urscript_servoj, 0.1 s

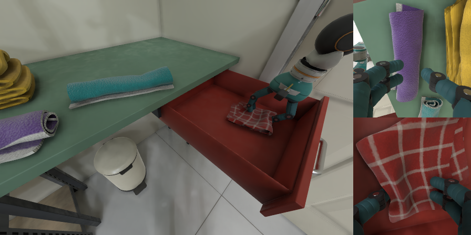R joints 84 82 -122 106 80 -29 21, 384 -402 756, 15 7 -99, 90 40 17, 54, tips 0 -37 145, 12 34 147, -12 34 147. L joints 119 89 -112 127 99 -68 -115, 374 297 998, 10 2 -100, 98 15 10, 25, tips 0 22 145, 12 -20 146, -12 -20 147. Torso joints 482. Base. Head -18 45. Camera 185 -25 1040, 67 -22 -71, -31 -95 0
servoj([1.4744, 1.4351, -2.1223, 1.8497, 1.3959, -0.5030, 0.3661]) # right
rq_move(147) # right
set_thumb([0.000, -0.037, 0.145]) # right
set_index([0.012, 0.034, 0.147]) # right
set_middle([-0.012, 0.034, 0.147]) # right
servoj([2.0764, 1.5599, -1.9566, 2.2172, 1.7196, -1.1916, -2.0156]) # left
rq_move(205) # left
set_thumb([0.000, 0.022, 0.145]) # left
set_index([0.012, -0.020, 0.146]) # left
set_middle([-0.012, -0.020, 0.147]) # left
set_torso([0.482])
set_base([0.000, 0.000, 0.0000])
set_head([-0.3155, 0.7849])

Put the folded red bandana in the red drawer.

servoj([1.4731, 1.4409, -2.1228, 1.8547, 1.3889, -0.5000, 0.3694]) # right
rq_move(142) # right
set_thumb([0.000, -0.039, 0.145]) # right
servoj([2.0772, 1.5605, -1.9562, 2.2178, 1.7196, -1.1921, -2.0153]) # left
rq_move(206) # left
set_thumb([0.000, 0.021, 0.145]) # left
set_middle([-0.012, -0.021, 0.146]) # left
set_base([0.000, 0.000, 0.0005])
